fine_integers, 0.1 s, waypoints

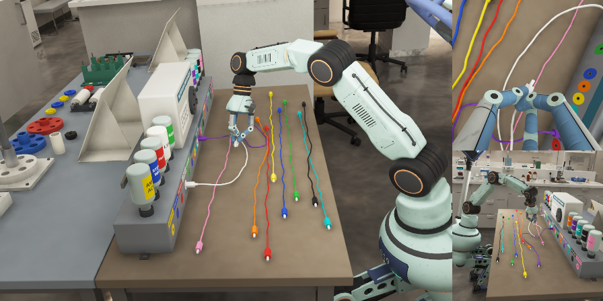R 380 -427 78, 26 25 -93, 90 -42 14, 5, tips 0 -7 145, -10 -6 126, -5 12 149. Base. Camera 725 904 767, -20 -86 -47, -96 27 -9
37977,-42665,7841,-25295,-16551,-5483,519,0,-687,14518,-1042,-596,12620,-516,1184,14873,0,0,0

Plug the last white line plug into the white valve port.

38656,-43922,7875,-27528,-13703,-5371,0,0,613,13695,-945,-539,12753,427,-496,14065,-31,-52,-6
